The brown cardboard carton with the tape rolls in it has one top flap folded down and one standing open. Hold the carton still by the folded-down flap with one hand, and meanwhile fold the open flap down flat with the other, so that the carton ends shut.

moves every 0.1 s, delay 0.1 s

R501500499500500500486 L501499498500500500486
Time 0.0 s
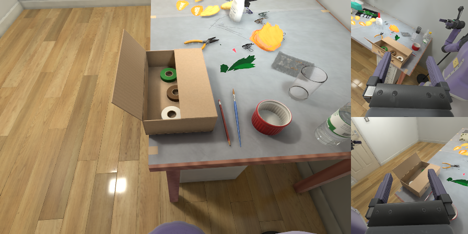C555 R554522293427507568568507573068e583573251 L428524290587507549550482415068e405547221

R499502502499500499500 L502501501499500500500
R496506506497501498477 L504504506497499501473
R492512514494501497500 L506509514494497502500
R487519522491502495486 L509514521492496503482
R484525528489503492500 L511518527489495503500
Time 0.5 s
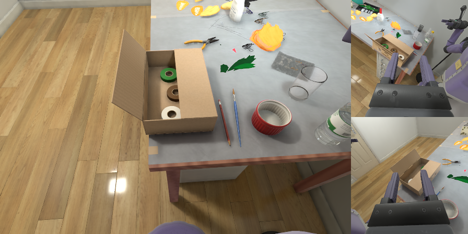C555 R550528300429517568570510571027e584573251 L431528297585514551553476419028e404543223

R482528531488503491486 L511521530487495504486
R482530533487503491500 L513522532487494504500
R482531533486504491486 L515522533487494504486
R482531532486504491500e504484520 L515523532486494505500
R482532532487504491500e498486526 L515524531486494505500
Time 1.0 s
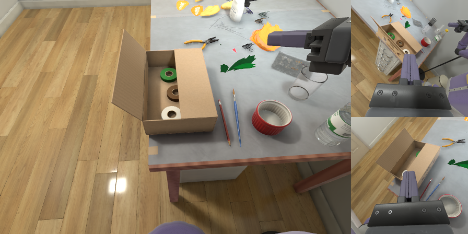C556 R539545318438546563576515563000e587566257 L438540315578533553563461433000e407545237

R482532532487504491500e491488530 L515524531487494504500
R482532531486503491500e483492532 L515525530487494504500
R482533529486503491500e476496532 L516526528486494504500
R483534528487504491500 L517527527486494505500
R483535527487504491500 L518528525487494505500
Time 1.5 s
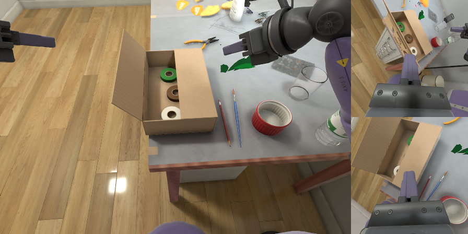C556 R529564336451571551582518554000e578562273 L446555332569553550572451451000e415546254

R484537526487503491500 L520529522487494504500
R486536522488503491500 L520528517487494504500
R488534517489503492500 L519527512488495504500
R491528510491503494500 L515522507491496503500
R495520505494502496500 L510515502494497502500
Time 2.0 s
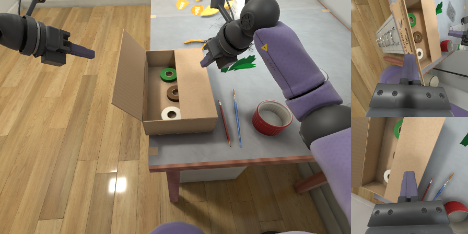C556 R522583347465587535588516545000e563560283 L456571341560568542580447470000e425547264

R498511501497501498500 L506508499
R499503499499500499500
hold
hold
hold
hold
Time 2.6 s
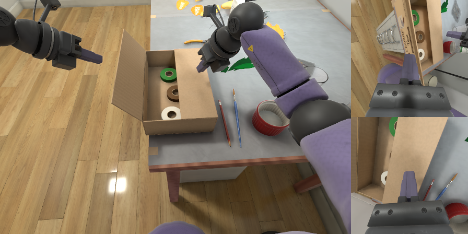C556 R521586348467589533588516545000e561560284 L457573341559569541580447472000e426547265

L501499497
R501498497 L502498496
hold
hold
L501499498499500500500
hold
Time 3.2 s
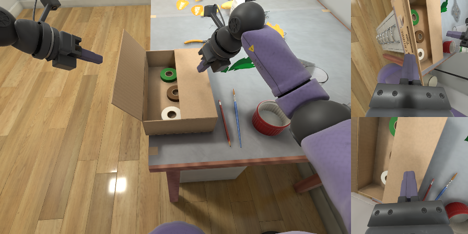C556 R521586348467589533588516545000e561560284 L458573341559570540580447473000e425547265

L500500498
R499501499 L501504498
R498504500 L503508498
R498507501 L505512499
R498510502 L506514499
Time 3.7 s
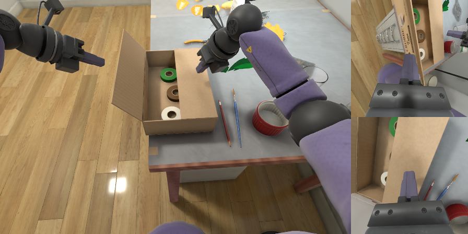C556 R520588348467589533588516545000e560560284 L459576341559570540580447473000e426549265

R498511501 L507514498
R498511500 L509514498
R499509499 L511512499
R501507499 L513509499
R501505499 L515505499
